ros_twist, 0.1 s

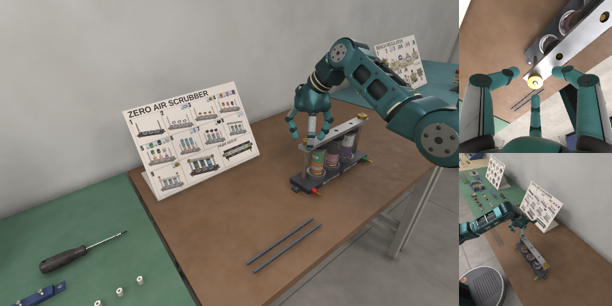R 507 -78 977, 0 0 -100, -97 -24 0, 64, tips 0 -40 153, 35 20 153, -34 20 152. Base. Camera 109 435 1336, 72 -44 -53, -56 -82 -8

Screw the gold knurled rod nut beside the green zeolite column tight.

twist: {linear: {x: -0.039, y: -0.011, z: 0.000}, angular: {x: 0.00, y: 0.00, z: 0.00}}
gripper: {position: 0.063}
thumb: {thumb_x: 0.000, thumb_y: 0.000, thumb_z: 0.000}
index: {index_x: 0.000, index_y: 0.000, index_z: 0.000}
middle: {middle_x: 0.000, middle_y: 0.000, middle_z: 0.000}
cmd_vel: {linear: {x: 0.000, y: 0.000}, angular: {z: 0.00}}
